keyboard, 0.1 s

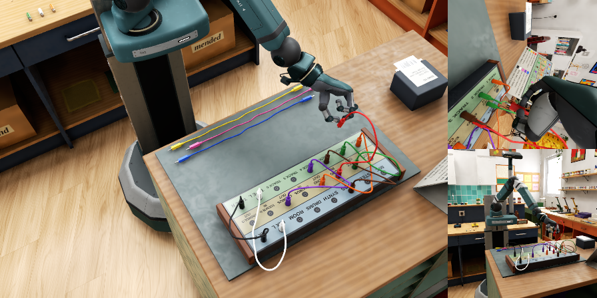R 237 966 755, 18 61 -77, 97 5 26, 1, tips 18 34 106, 20 56 108, 6 45 63. Base. Camera 1147, -6 81 58, 100 7 0

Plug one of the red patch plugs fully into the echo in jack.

> d23 f6 s16 l1 x1
